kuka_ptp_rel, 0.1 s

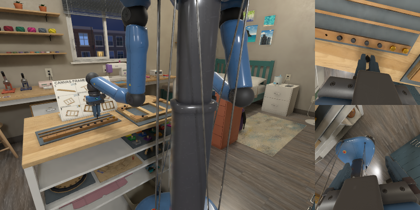R joints -4 -32 138 0 -107 4, 235 -205 115, 0 0 -100, 0 -100 0, 94. L joints 53 -3 113 0 -109 -18, 278 478 95, 0 1 -100, 57 -82 -1, 13. Torso joints 747. Base. Camera -722 209 472, 94 -11 -31, -11 -99 -1

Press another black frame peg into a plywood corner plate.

R: PTP_REL {A1 0.08, A2 0.02, A3 -0.03, A4 0.01, A5 0.00, A6 -0.07}
L: PTP_REL {A1 -5.10, A2 -1.62, A3 1.60, A4 -0.02, A5 0.02, A6 5.09}
L: GRIP(0.2)
